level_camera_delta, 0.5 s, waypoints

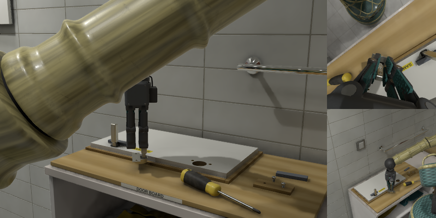R -64 255 840, 0 100 0, -10 0 99, 17. Camera 344, 0 21 98, 100 0 0

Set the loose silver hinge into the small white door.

R544479495500573500483
